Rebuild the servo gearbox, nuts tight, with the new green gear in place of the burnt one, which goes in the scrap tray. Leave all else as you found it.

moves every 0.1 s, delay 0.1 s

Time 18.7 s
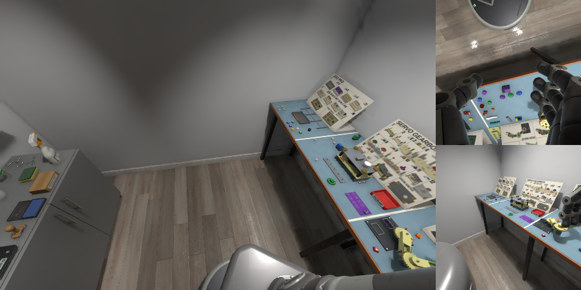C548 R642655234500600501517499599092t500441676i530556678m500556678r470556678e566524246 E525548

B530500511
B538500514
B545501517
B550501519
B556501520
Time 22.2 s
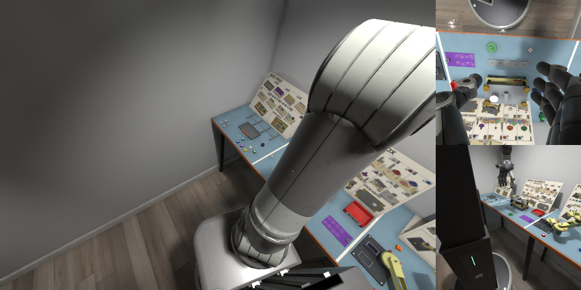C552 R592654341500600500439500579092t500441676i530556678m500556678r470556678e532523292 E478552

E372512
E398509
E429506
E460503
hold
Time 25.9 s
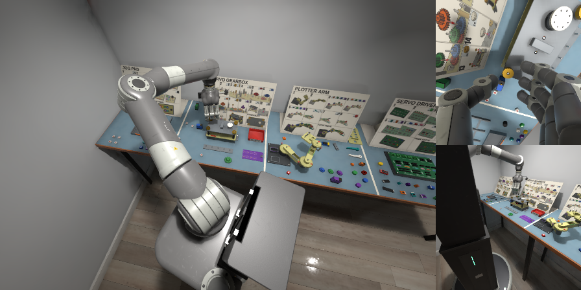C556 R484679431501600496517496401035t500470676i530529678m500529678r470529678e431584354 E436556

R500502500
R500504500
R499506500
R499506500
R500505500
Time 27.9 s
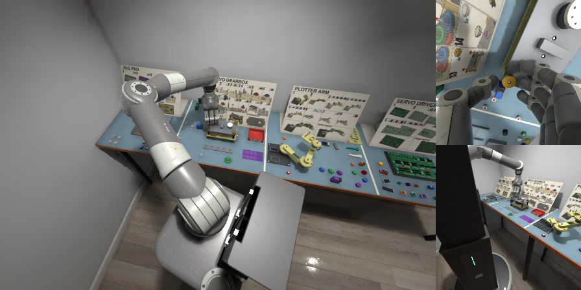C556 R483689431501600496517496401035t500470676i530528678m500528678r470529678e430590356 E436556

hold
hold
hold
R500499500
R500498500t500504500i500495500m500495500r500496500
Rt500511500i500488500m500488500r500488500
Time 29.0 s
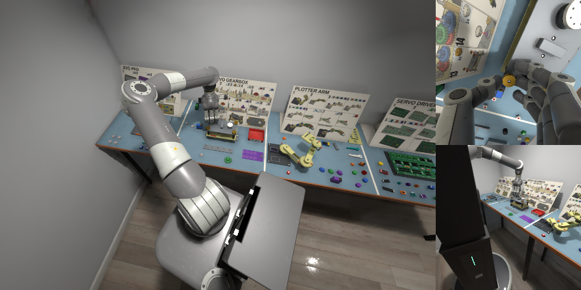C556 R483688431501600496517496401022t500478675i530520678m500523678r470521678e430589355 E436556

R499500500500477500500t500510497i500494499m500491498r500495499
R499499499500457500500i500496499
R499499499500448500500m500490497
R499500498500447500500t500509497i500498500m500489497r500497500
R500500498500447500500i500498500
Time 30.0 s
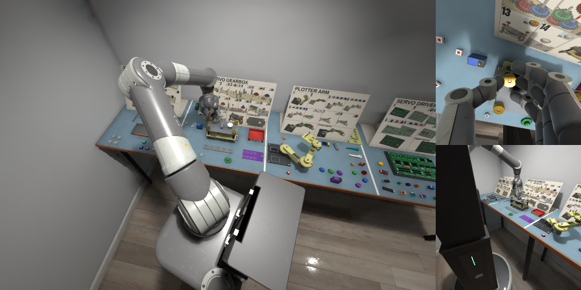C556 R483688430504600500598496517019t500481674i530513676m500523679r470515676e442570354 E436556

R501500499500447500500
R502500500500447500500
R502500500500446500500
R502500501500447500500
R502500501500447500500
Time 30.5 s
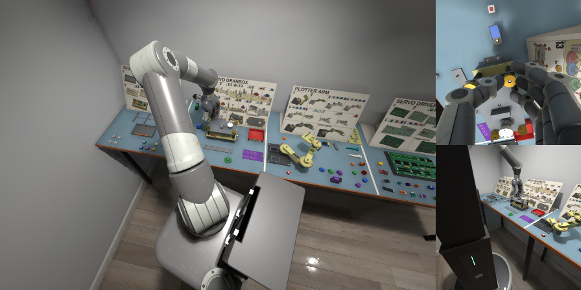C556 R483688430502600503535496593019t500481675i530512676m500523679r470514676e456560353 E436556

R501500501500447500500
R501500502500447500500
R501500502499451501500t500508497m500490497r500499500e522497503
R500500502499470501500t500503499m500497499r500499500
R500501501500490500500t500499500i500501500m500501500r500501500
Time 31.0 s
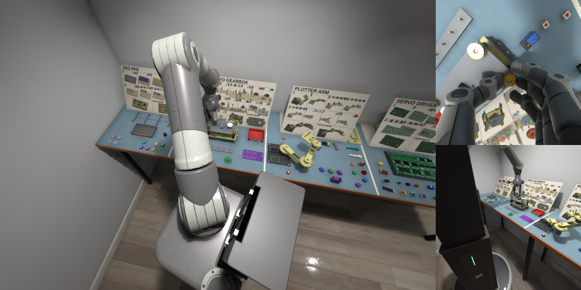C556 R484688430498600503440497580019t500481675i530512676m500523679r470514676e470555354 E436556

Rt500498500i500503500m500502500r500503500
Rt500497500i500504500m500504500r500505500
Rt500496500i500505500m500504500r500505500
Rt500495500i500508501m500502499r500507501
Rt500495500i500508501m500499499r500506501
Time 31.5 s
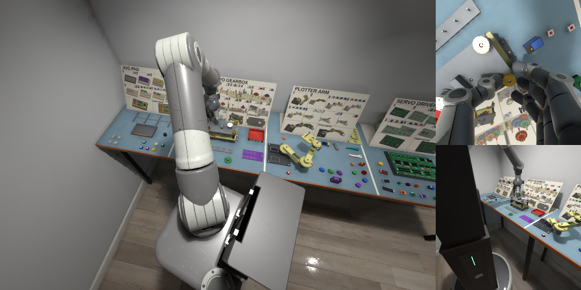C556 R484688430498600503433497574026t500477675i530516676m500526679r470518676e471555354 E436556

Ri500507502r500505502
Rt500498500r500504501
R500500500500504500500
R499500500500523500500
R498500500500543500500i500501500
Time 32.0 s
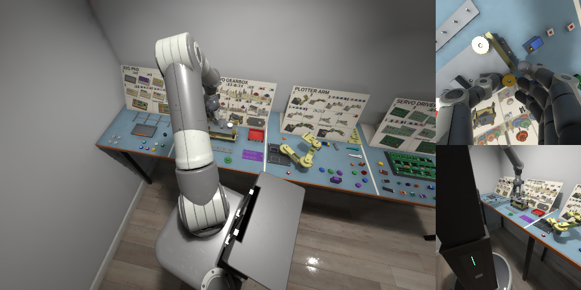C556 R484688430498600503435497576030t500472675i530524678m500526678r470525678e470555354 E436556

R499500500500552500500
R499500500500553500500
R500500500500553500500
R500500500500553500500
R499500501500553500500
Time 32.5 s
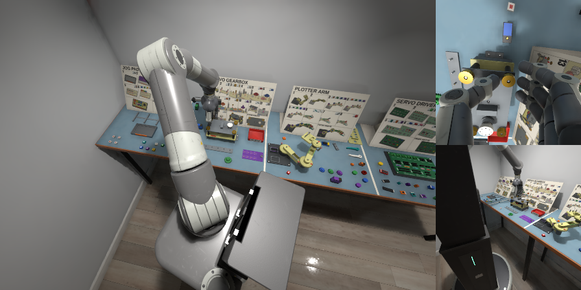C556 R483688430501600503523497597030t500472675i530525678m500526678r470525678e458559354 E436556

R499500501500553499500
R500500500500553499500
R500500500500553500500e474521500
R500500500500553500500
R500500501500553500500
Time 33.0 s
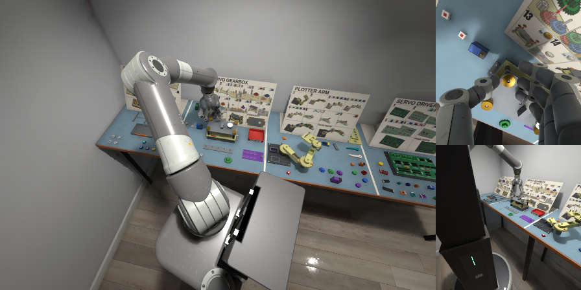C556 R483688430503600501595497530030t500472675i530525678m500526678r470525678e444569354 E436556

R500500501500553500500
R500501500500553500500
R500501500500553499500
R500500500500552499500t500503500i500496500m500496500r500497500
R501500501500552500500t500504500i500495500m500495500r500496500
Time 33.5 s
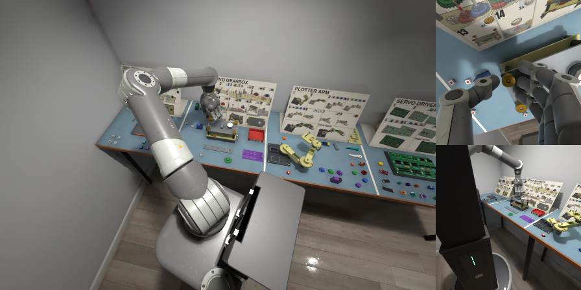C556 R483688431503600497575496434030t500472675i530525678m500526678r470525678e434581354 E436556

R501500502500549500500
R500500501500531500500t500504500i500495500m500499500r500496500
Rt500504500i500495500m500500499r500496500
Rt500504500r500496500
Rt500504501i500498500m500499500r500496501
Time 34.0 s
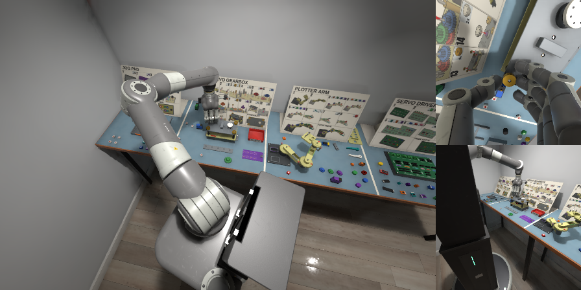C556 R483688431501600496516496401023t500477675i530519678m500524678r470520678e431589355 E436556

R501500500500496500500t500503499m500496500r500499500
R500500500500477500500t500507497i500497499m500494499r500498499
R500500499500457500500t500509496i500496498m500492498r500497498e506484498
R500500499500448500500t500507497r500498499
R500500499500447500500t500508497i500496499m500491497r500497499
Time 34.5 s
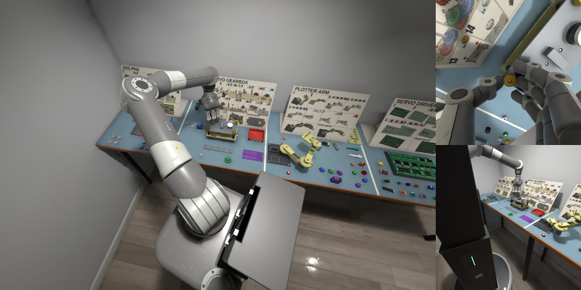C556 R483688431502600497549496413020t500481675i530515677m500524678r470516677e432585355 E436556

R500500498500447500500
R501500499500447500500
R501500499500447500500m500491498
R501500499500447500500t500507498
R501500499500447500500
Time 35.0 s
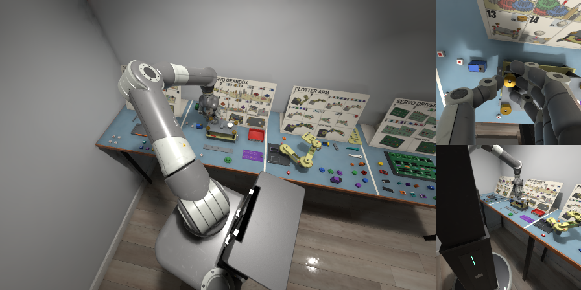C556 R483688431504600500600496497019t500481675i530511676m500523678r470513676e440572354 E436556

R501500500500447500500e520482498
R501500500500447500500
R501500500500447500500
R501500500500447501500
R501500500500447501500
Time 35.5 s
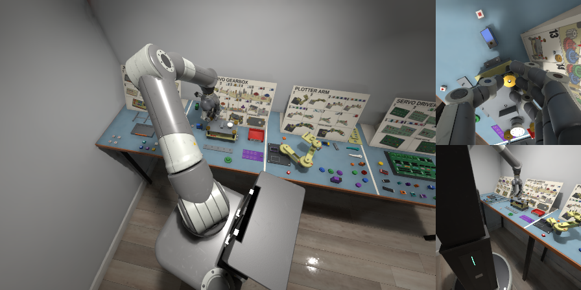C556 R483688430503600503554496584019t500480675i530511676m500523678r470513676e452562353 E436556

R501500501500447500500
R501500501500447500500
R501500501500446500500
R501500501500450500500t500506498m500494498
R500500501500470500500t500502499m500498499
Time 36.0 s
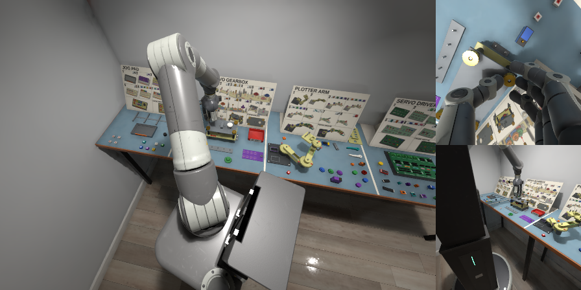C556 R484688430499600503456496590019t500480675i530511676m500522679r470513676e468555354 E436556

Rt500499500i500501500m500501500r500501500
R499500501500499501500t500498500i500503500m500502500r500503500
Rt500497500i500504500m500503500r500504500
R500501500t500496500i500505500m500505500r500505500
Rt500495500i500510501m500502500r500507501
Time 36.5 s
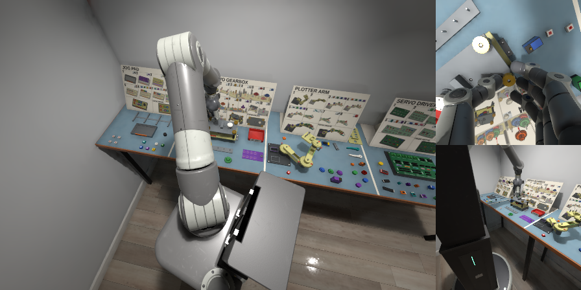C556 R484688430498600503433496574024t500477676i530513676m500524679r470516676e472555354 E436556

Rt500495500i500510502m500500499r500507502
Rt500498500r500506501
Ri500504501m500499500r500504501
R500500500499504500500i500502500
R499500500499523500500e484503500
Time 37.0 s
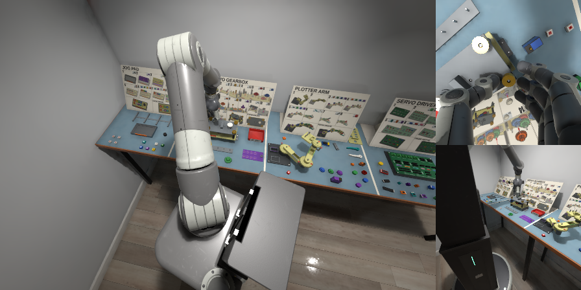C556 R484688430497600503433496574030t500472676i530524678m500526678r470524678e472555354 E436556

R499500500500543499500i500501500m500499500
R498500500500552499500
R499500500500553500500
R500500500500553500500
R500500500500553500500
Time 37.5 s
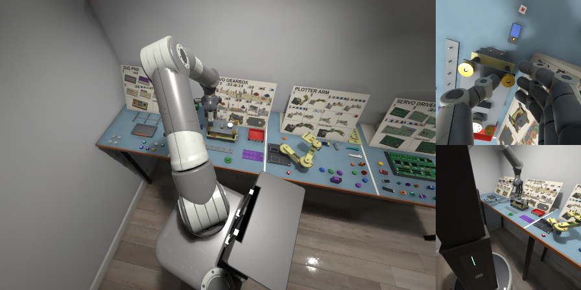C556 R483688430500600503503497600030t500472676i530525678m500525678r470525678e460558354 E436556

R499500500501553500500
R500500500500553499500
R500500500500553499500
R499500501500553500500
R500500501500553500500e477523501
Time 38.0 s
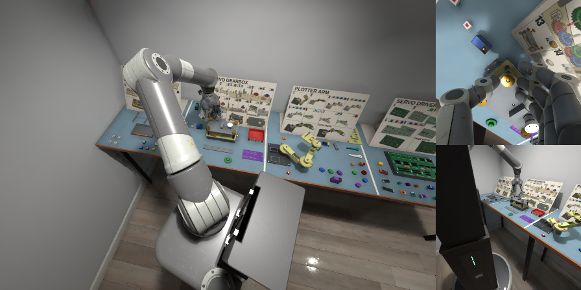C556 R483688430503600502587496549030t500472676i530525678m500525678r470525678e446566353 E436556

R500500500500553500500
R499500500500553500500
R500500501500552500500
R501501501500553500500
R501501500500553500500t500504500i500496500m500495500r500496500
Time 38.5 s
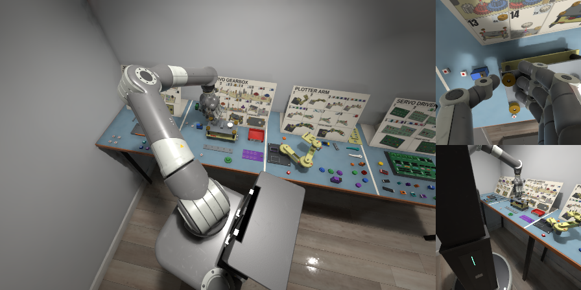C556 R483688431503600498587497451029t500473676i530525678m500525678r470525678e436578354 E436556

R501500501500553499500t500505500r500495500
R500500501500549500500t500505500i500495500m500495500
R499500501500530500500t500505500i500495500m500499500r500495500
R500500501500510500500t500505500i500495500r500496500
Rt500502499i500500499m500497499r500499500
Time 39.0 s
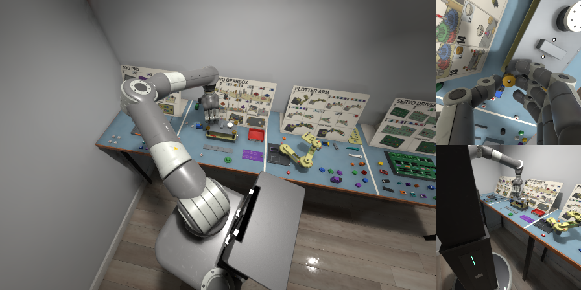C556 R483688431501600496517496402022t500477676i530520678m500523679r470520678e430589355 E436556

Rt500504498i500500499m500494498r500499499
R500500500500496500500t500507497i500499499m500492498r500498499
R500500499500477500500m500492497e502493499
R499500499500456500500t500507497i500497499m500491497r500497499
R499500499500448500500
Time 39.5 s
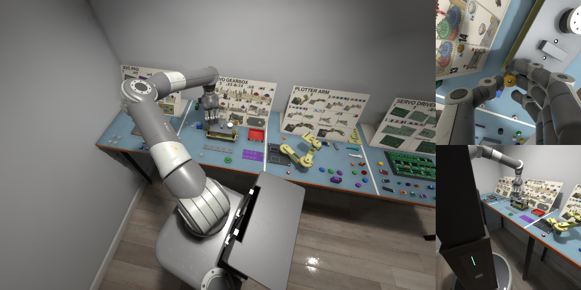C556 R483688431501600497531496405020t500480675i530517677m500523679r470517677e431588355 E436556

R500500499500447500500t500507498i500498500m500491498
R500500499500446500500
R500500499500446500500
R500500498500447500500
R501500499500447500500
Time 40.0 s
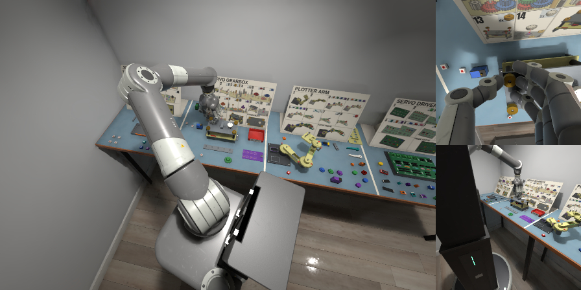C556 R483688431503600499597496477019t500480675i530515677m500523679r470515676e438575354 E436556

R501500499500447500500e518481498
R501500499500447500500
R501500499500447500500
R501500500500447500500
R501500500500447500500
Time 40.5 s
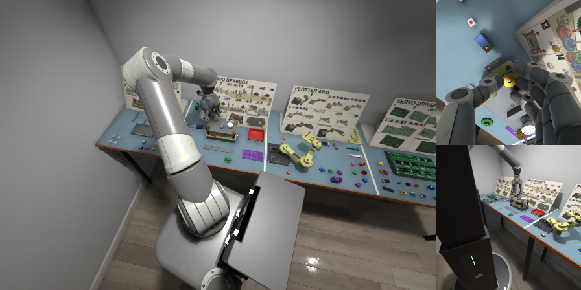C556 R483688430503600503570496571019t500480675i530515677m500523679r470515676e449563353 E436556

R501500500500447500500
R501500501500447500500
R501500501500447500500
R501501501499447500500
R501501501499451500500t500506498m500493498r500499500
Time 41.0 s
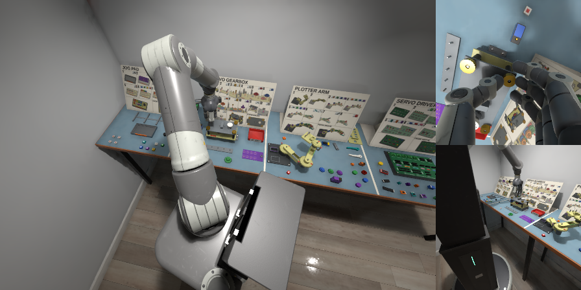C556 R484688430500600504475496597019t500480675i530515677m500522679r470515676e464556353 E436556

R501500501500470501500t500502499m500498499
R500500501500490501500t500499500i500501500m500501500r500501500
Rt500498500i500503500m500502500r500503500
Rt500497500i500504500m500503500r500505500
Rt500496500i500505500m500505500r500505500
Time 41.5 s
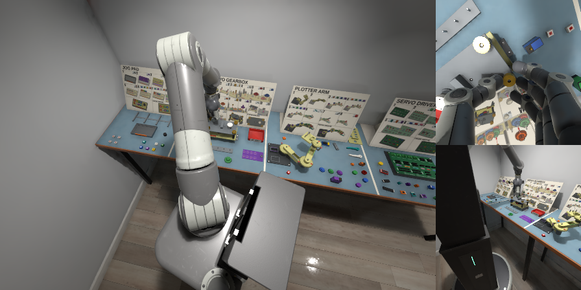C556 R484688430498600503433496574022t500478676i530516677m500524679r470515676e472555354 E436556

Rt500495500i500506501m500502500r500507501
Ri500506501m500500499r500506501
Rr500505501
Ri500503501r500503501
R500500500500504500500
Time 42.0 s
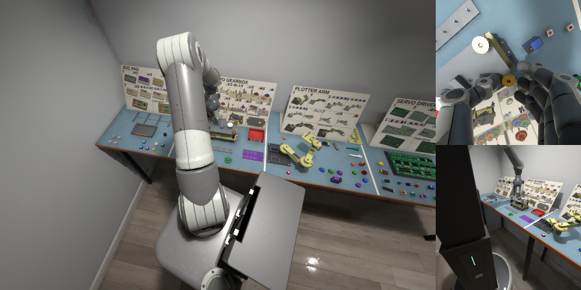C556 R484688430498600503433496575030t500473676i530523677m500526678r470523677e471555354 E436556

R499500500500523500500e485503500
R499500500500543500500
R498501500500551500500
R499500500500553500500
R500500500500554500500
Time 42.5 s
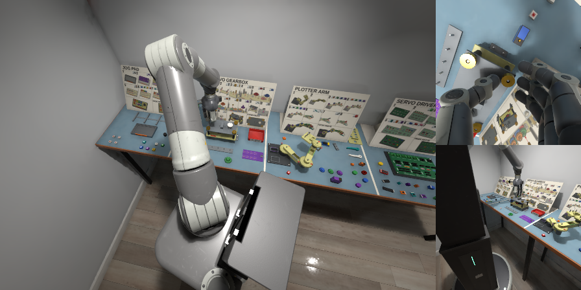C556 R484688430499600503482496598030t500472676i530525678m500526678r470525678e463557354 E436556

R499500500500553499500
R499500500500553499500
R500500500500553500500
R500500500500553500500
R500500501500553500500
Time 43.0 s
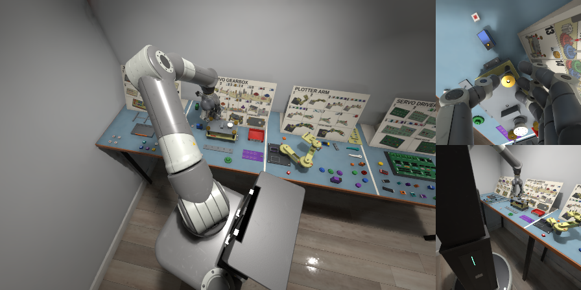C556 R483688430503600502575497566030t500472676i530525678m500526678r470525678e449564353 E436556

R499501500500553500500e476523501
R500501500500553500500
R500500501500553500500
R500500501500552500500
R501500500500552499500
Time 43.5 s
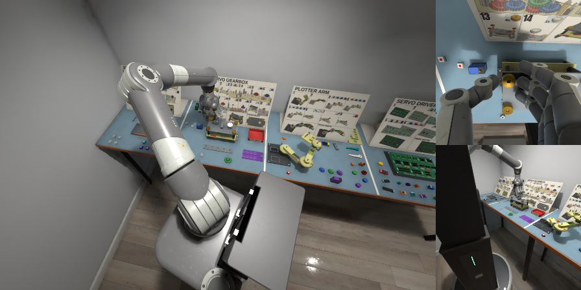C556 R483688431503600499595497469030t500472676i530525678m500526678r470525678e437576354 E436556

R500500500500553499500t500504500i500495500m500496500r500496500
R500500501500553500500t500505500m500495500r500495500
R500501501500549500500i500495500
R501501501500530500500t500505500i500495500m500499500r500495500
R500500500500510500500t500504500m500500499r500496500
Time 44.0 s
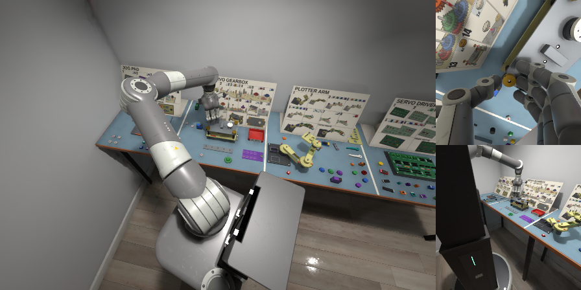C556 R483688431501600496525496403024t500476676i530520678m500523678r470521678e430588355 E436556

Rt500501500i500499500m500498500r500500499
R500500500t500503498i500499499m500496499r500500499
R500500500500496500500t500507497i500497498m500494498r500498499
R500500500500477500500t500508497m500493498e502494499
R500500500500457500500i500497499r500497499
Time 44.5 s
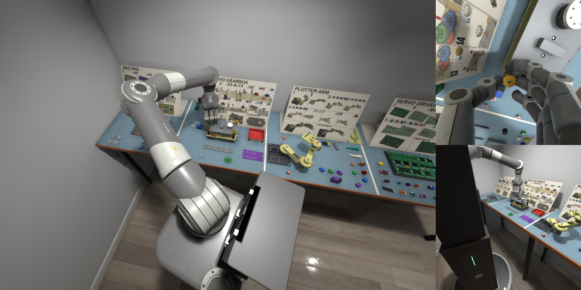C556 R483688431501600496519496402021t500479675i530517677m500523678r470518677e430589355 E436556

R499499499500448500500m500492498
R500499499500446500500r500498500
R500500499500446500500i500499500
R500499499500447500500
R500499499500447500500t500507498
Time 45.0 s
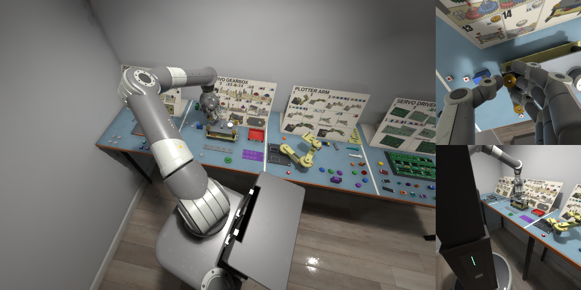C556 R483688431504600498591496458020t500480675i530514676m500523678r470515677e436578354 E436556

R501500499500447500500
R501500499500447500500
R501500499500447500500e521481499
R501500499500447500500i500499500m500492498
R501500500500447500500r500499500
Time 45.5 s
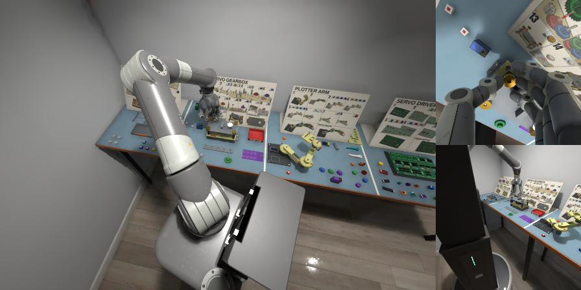C556 R483688430503600502583496555020t500480675i530513676m500523678r470514677e446565353 E436556

R501500500499447500500
R502500500499447500500
R501500501500447501500t500508497
R501500501500447501500
R501500501500447500500m500492498e524494502
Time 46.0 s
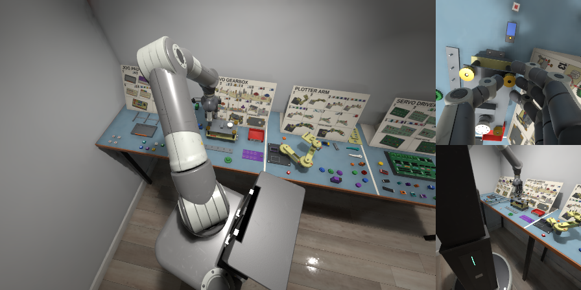C556 R484688430500600504496496600019t500480675i530513676m500522678r470513677e461557353 E436556

R501500501500451500500t500506498m500494498
R500500501500470500500t500502499m500498499
R500500501499490500500t500499500i500501500m500501500r500501500
Rt500498500i500503500m500502500r500503500
Rt500497500i500504500m500503500r500504500
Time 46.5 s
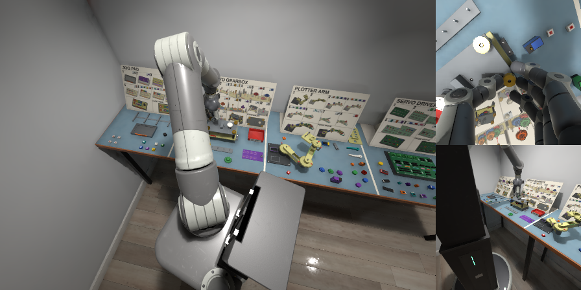C556 R484688430498600503433497574021t500479675i530513676m500523678r470513677e470555354 E436556

Rt500496500i500505500m500505500r500505500
Rt500495500i500508501m500502500r500508501
Ri500508501m500500499r500507501
Rt500498500i500507501r500506501
Ri500504501m500498500
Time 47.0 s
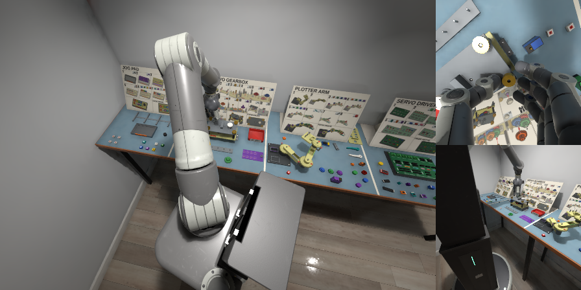C556 R484688430498600502434497575030t500473676i530521677m500527678r470522677e470555354 E436556

R500500500500503500500
R499500500500522500500
R499500500500543500500
R498501500500552500500
R499500500501554500500
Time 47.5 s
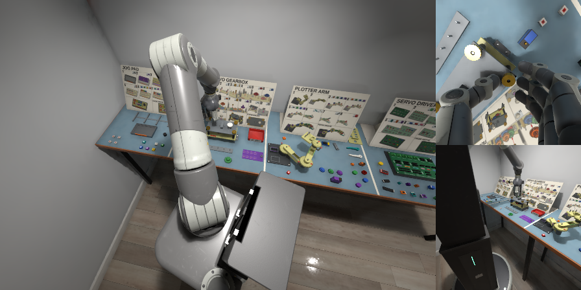C556 R484688430499600503462497593029t500473676i530525678m500525678r470525678e466556354 E436556

R500500500501553500500
R500500500500553500500e471514499
R499500500500553500500
R499500500500553500500
R500500500500553500500
